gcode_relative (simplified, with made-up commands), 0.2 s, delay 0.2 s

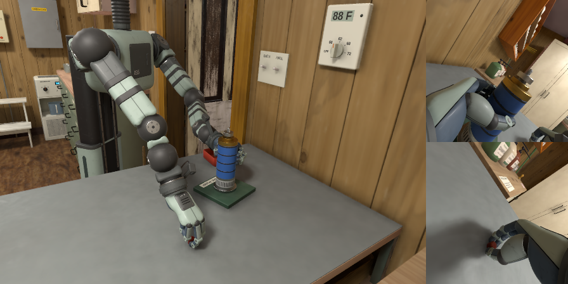R 550 -489 13, 0 0 -100, 87 -50 0, 9, tips 13 28 104, 20 50 105, 5 50 105, -8 34 51. L 559 -238 125, 14 -99 -3, -99 -14 -1, 52, tips 13 -7 105, 17 -71 105, 3 -71 105, -10 -70 102. Base. Camera 752 -984 470, -29 88 -37, 95 32 4

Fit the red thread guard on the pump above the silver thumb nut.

T1 G91 G1 X1.1 Y16.2 Z30.3 A0.1 B0.0 C3.2 S0.0
T2 G91 G1 X0.0 Y0.0 Z0.0 A0.0 B0.0 C0.0 S37.4
